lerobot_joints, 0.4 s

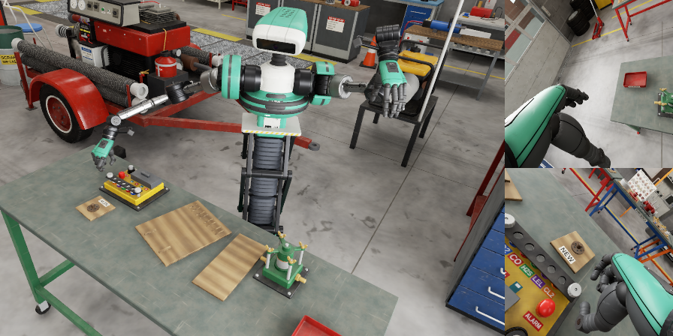R joints -42 52 48 67 87 -48 -38, 216 -743 108, 0 -1 -100, 94 -34 0, 25, tips 16 18 107, 17 72 108, 6 44 75, -10 40 66, -22 39 59. L joints 106 39 -51 71 61 -108 27, 537 288 643, 0 0 -100, -99 -12 0, 96, tips 15 12 123, 21 -106 124, 4 -106 125, -13 -107 122, -28 -104 102. Torso joints 442. Base. Camera 1637 -149 1103, -83 4 -55, 0 100 7
{"right_j1.pos": -42.2, "right_j2.pos": 52.4, "right_j3.pos": 48.4, "right_j4.pos": 67.3, "right_j5.pos": 87.2, "right_j6.pos": -47.8, "right_j7.pos": -38.4, "right_grip.pos": 26, "right_thumb_x.pos": 16.3, "right_thumb_y.pos": 18.0, "right_thumb_z.pos": 107.1, "right_index_x.pos": 16.6, "right_index_y.pos": 72.3, "right_index_z.pos": 107.6, "right_middle_x.pos": 6.0, "right_middle_y.pos": 43.7, "right_middle_z.pos": 74.5, "right_ring_x.pos": -9.9, "right_ring_y.pos": 40.4, "right_ring_z.pos": 66.2, "right_little_x.pos": -21.5, "right_little_y.pos": 39.4, "right_little_z.pos": 59.4, "left_j1.pos": 105.6, "left_j2.pos": 39.0, "left_j3.pos": -51.4, "left_j4.pos": 70.8, "left_j5.pos": 61.3, "left_j6.pos": -108.4, "left_j7.pos": 26.9, "left_grip.pos": 100, "left_thumb_x.pos": 15.1, "left_thumb_y.pos": 12.0, "left_thumb_z.pos": 123.1, "left_index_x.pos": 21.1, "left_index_y.pos": -105.7, "left_index_z.pos": 124.2, "left_middle_x.pos": 4.0, "left_middle_y.pos": -106.2, "left_middle_z.pos": 125.3, "left_ring_x.pos": -12.5, "left_ring_y.pos": -106.9, "left_ring_z.pos": 121.5, "left_little_x.pos": -28.1, "left_little_y.pos": -104.4, "left_little_z.pos": 102.2, "t1.pos": 442.5, "forward.pos": 0.0, "left.pos": 0.0, "turn_left.pos": 0.0}

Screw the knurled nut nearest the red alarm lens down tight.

{"right_j1.pos": -38.6, "right_j2.pos": 53.1, "right_j3.pos": 46.9, "right_j4.pos": 63.5, "right_j5.pos": 91.2, "right_j6.pos": -51.5, "right_j7.pos": -49.0, "right_grip.pos": 21, "right_thumb_x.pos": 16.1, "right_thumb_y.pos": 23.0, "right_thumb_z.pos": 105.4, "right_index_x.pos": 17.1, "right_index_y.pos": 67.6, "right_index_z.pos": 106.1, "right_middle_x.pos": 6.0, "right_middle_y.pos": 43.7, "right_middle_z.pos": 73.5, "right_ring_x.pos": -9.9, "right_ring_y.pos": 40.2, "right_ring_z.pos": 64.8, "right_little_x.pos": -21.5, "right_little_y.pos": 39.3, "right_little_z.pos": 58.4, "left_j1.pos": 105.6, "left_j2.pos": 39.0, "left_j3.pos": -51.4, "left_j4.pos": 70.8, "left_j5.pos": 61.3, "left_j6.pos": -108.4, "left_j7.pos": 26.9, "left_grip.pos": 100, "left_thumb_x.pos": 15.1, "left_thumb_y.pos": 12.0, "left_thumb_z.pos": 123.1, "left_index_x.pos": 21.1, "left_index_y.pos": -105.7, "left_index_z.pos": 124.2, "left_middle_x.pos": 4.0, "left_middle_y.pos": -106.2, "left_middle_z.pos": 125.3, "left_ring_x.pos": -12.5, "left_ring_y.pos": -106.9, "left_ring_z.pos": 121.5, "left_little_x.pos": -28.1, "left_little_y.pos": -104.4, "left_little_z.pos": 102.2, "t1.pos": 442.5, "forward.pos": 0.0, "left.pos": -0.1, "turn_left.pos": 0.0}
